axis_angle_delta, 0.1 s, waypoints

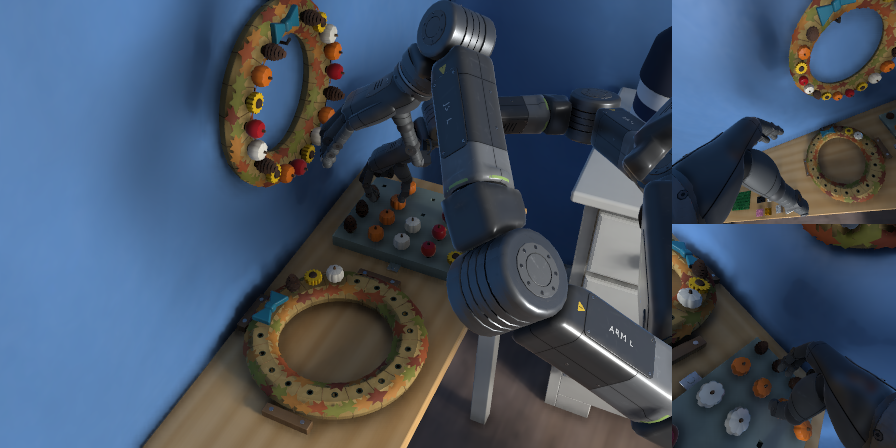R 556 -393 92, 0 0 -100, 100 -2 0, 42, tips 15 18 124, 24 75 125, 6 75 125, -10 40 66, -22 39 59. L 500 -13 481, 0 0 -100, -100 0 0, 96, tips 15 12 123, 21 -106 124, 4 -106 125, -13 -107 122, -28 -104 102. Base. Camera 315 853 1139, 21 -72 -66, -97 -23 -5

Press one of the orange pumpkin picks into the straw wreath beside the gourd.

right position: -1.0 -3.0 -0.2; rotation: 0.01 0.01 1.00 5.4; gripper: 4.2; thumb: -0.1 0.0 0.0; index: 0.0 0.0 0.0; middle: 0.0 0.0 0.0; ring: 0.0 0.0 0.0; little: 0.1 0.0 -0.1
left position: 0.1 0.0 0.0; rotation: -0.56 -0.83 -0.01 0.1
base: 0.0 -0.1 0.0
